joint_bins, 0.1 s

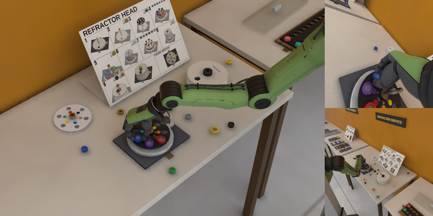R joints 28 12 70 -63 20, 644 -282 54, 2 2 -100, 93 -37 1, 22, tips 15 27 124, 24 63 125, 6 63 125, -10 43 56. Torso joints 826. Base. Camera 793 826 1286, -15 -70 -70, -98 20 1

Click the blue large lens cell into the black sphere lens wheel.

128 128 128 128 128 18 128 128 128 128 128 128 128 128 128 128 128 128 128 128 128 128
